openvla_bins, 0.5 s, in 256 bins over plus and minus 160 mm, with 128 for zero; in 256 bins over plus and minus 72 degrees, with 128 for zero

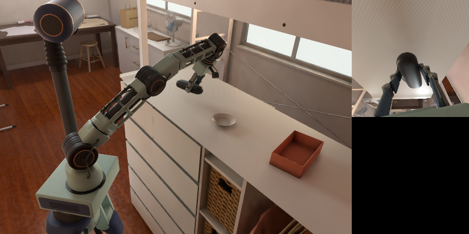R 86 -156 1402, -31 56 77, -65 46 -60, 59. Camera 672, 2 -86 -52

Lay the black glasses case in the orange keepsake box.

177 135 54 125 155 145 91
